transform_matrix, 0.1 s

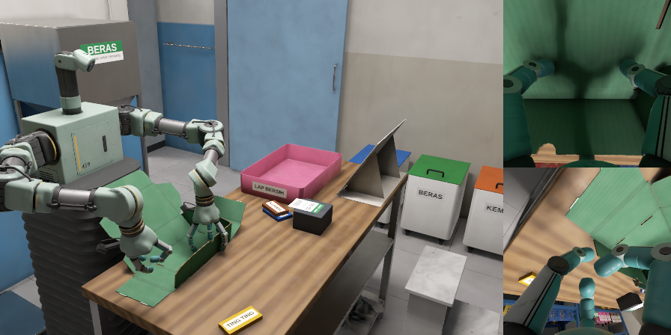R 562 -263 967, -1 29 -96, -21 94 28, 9, tips 0 2 146, 15 9 110, -16 9 110. L 545 46 870, 8 -1 -100, -49 87 -5, 89, tips 0 52 147, 45 -26 147, -45 -27 147. Base. Camera 1270 -998 1664, -44 81 -38, 88 48 1
right matrix: -0.978 -0.211 -0.005 0.562 -0.204 0.937 0.285 -0.263 -0.055 0.280 -0.958 0.967; gripper: 0.009; thumb: 0.000 0.002 0.146; index: 0.015 0.009 0.110; middle: -0.016 0.009 0.110
left matrix: -0.869 -0.489 0.075 0.545 -0.492 0.871 -0.011 0.046 -0.060 -0.047 -0.997 0.870; gripper: 0.089; thumb: 0.000 0.052 0.147; index: 0.045 -0.026 0.147; middle: -0.045 -0.027 0.147
base: 0.000 0.000 0.000

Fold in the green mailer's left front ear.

right matrix: -0.980 -0.198 -0.019 0.569 -0.193 0.928 0.319 -0.258 -0.046 0.316 -0.948 0.958; thumb: 0.000 0.000 0.147; index: 0.016 0.010 0.109; middle: -0.016 0.010 0.109
left matrix: -0.869 -0.488 0.082 0.544 -0.490 0.872 -0.006 0.047 -0.068 -0.045 -0.997 0.864; gripper: 0.086; index: 0.044 -0.025 0.147; middle: -0.044 -0.027 0.147
